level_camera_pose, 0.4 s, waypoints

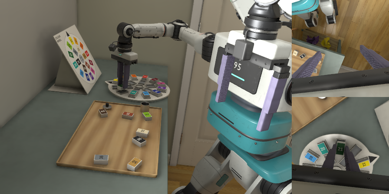R -69 499 1218, 0 100 0, -72 0 69, 26. L 237 266 554, 0 100 0, 41 0 -91, 128. Base. Camera 551, 3 41 91, 100 -8 0
R483625554500600500428500569026 L559566388500600500541500409128 B500500500

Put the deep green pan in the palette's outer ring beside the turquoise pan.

R483629554500600500428500569022
